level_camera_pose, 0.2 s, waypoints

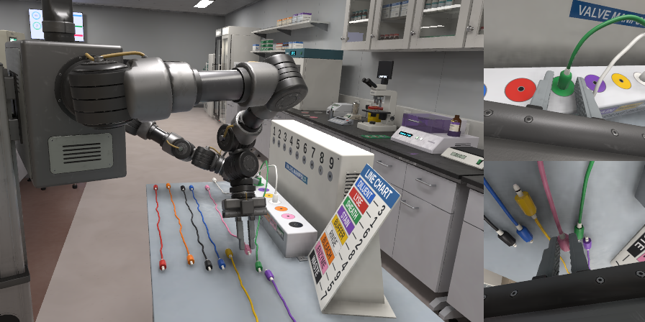R 34 465 914, 11 91 -40, 97 -2 23, 15. L 71 426 1357, 94 32 -9, -9 0 -100, 32. Base. Camera 519, 1 25 97, 100 -5 0
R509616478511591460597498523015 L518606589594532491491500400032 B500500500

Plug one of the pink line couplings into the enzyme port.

R514604487515598491599485503000 B501500501
